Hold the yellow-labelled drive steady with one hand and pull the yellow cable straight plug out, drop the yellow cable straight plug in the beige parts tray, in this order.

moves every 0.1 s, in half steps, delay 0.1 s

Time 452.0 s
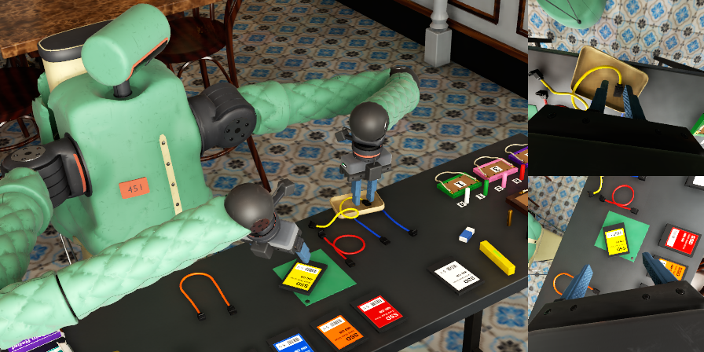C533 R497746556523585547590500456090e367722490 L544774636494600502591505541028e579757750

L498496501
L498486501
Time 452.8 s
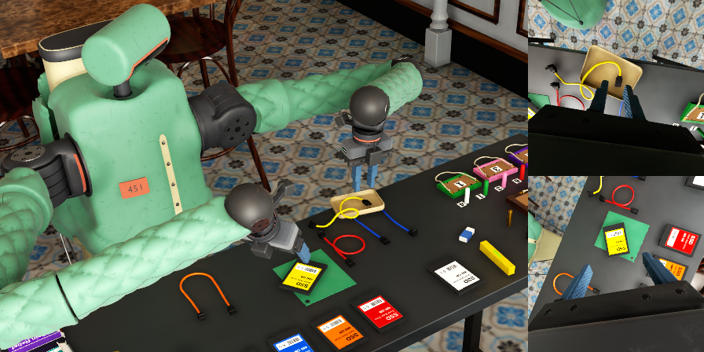C533 R497746556523585547590500456090e367722490 L544762636494600502591505541028e581748749

L498426501
L496442502
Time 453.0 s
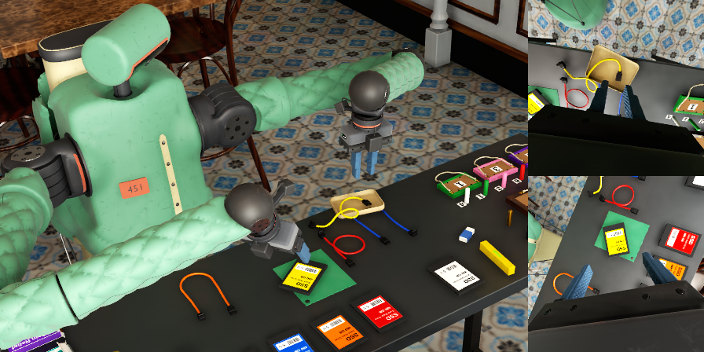C533 R497746556523585547590500456090e367722490 L544751636494600502591505541028e582738748

R498496501 L496458502
L496476502
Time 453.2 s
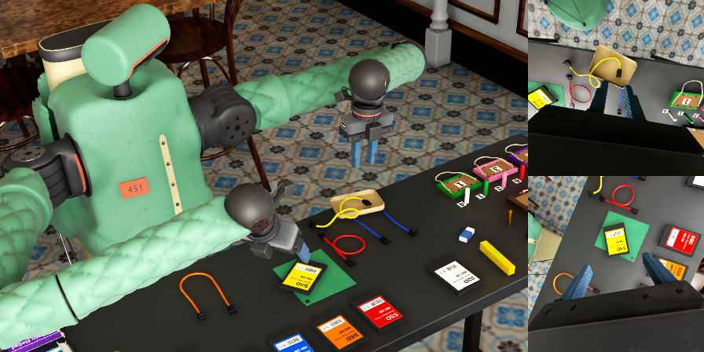C533 R497746556523585547590500456090e367722490 L544747636494600502591505541028e582735747

L498488501
hold
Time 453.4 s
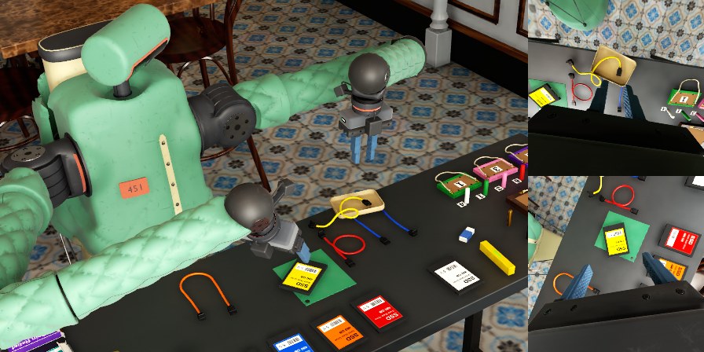C533 R497745556523585547590500456090e367722490 L544744636494600502591505541028e582733747

hold
hold
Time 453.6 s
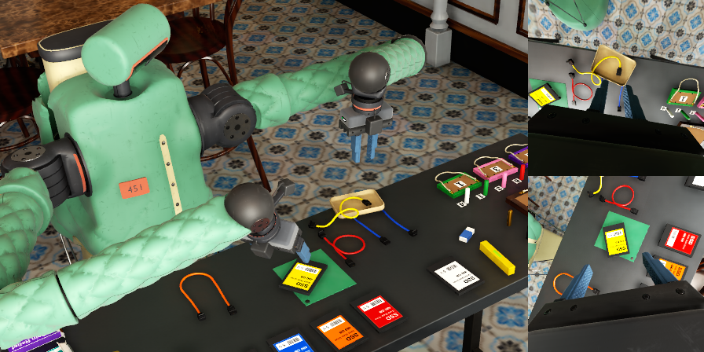C533 R497745556523585547590500456090e367722490 L544744636494600502591505541028e582733747

hold
hold
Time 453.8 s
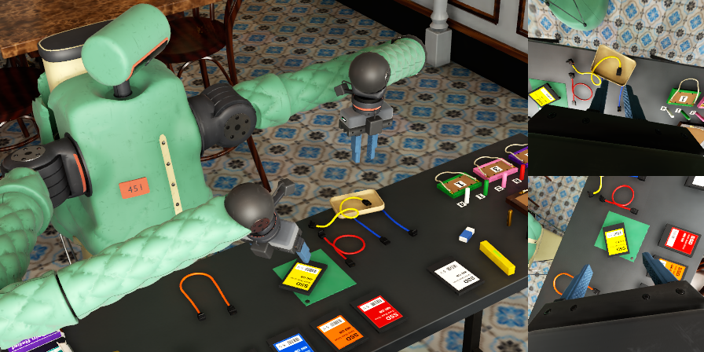C533 R497745556523585547590500456090e367722490 L544744636494600502591505541028e582733747

hold
hold
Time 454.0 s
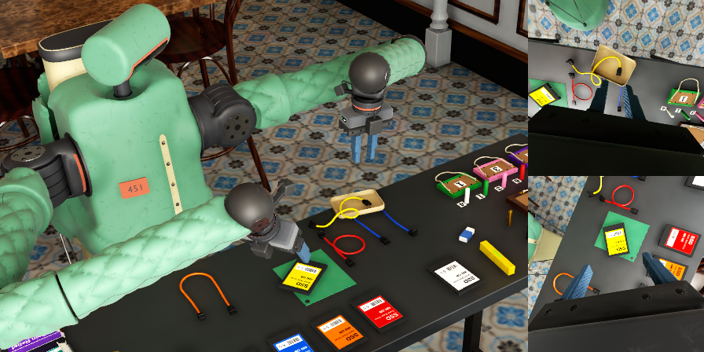C533 R497745556523585547590500456090e367722490 L544744636494600502591505541028e582733747

hold
hold
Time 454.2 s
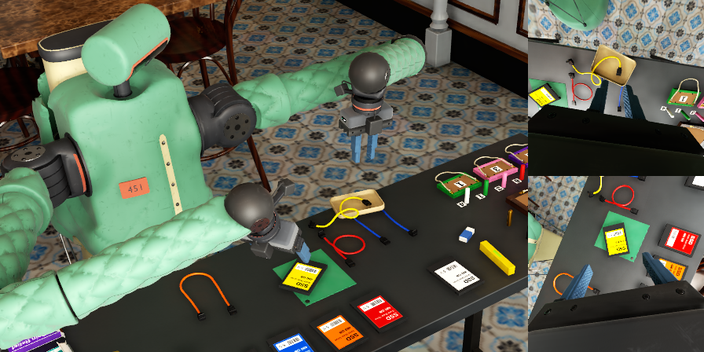C533 R497745556523585547590500456090e367722490 L544744636494600502591505541028e582733747

done
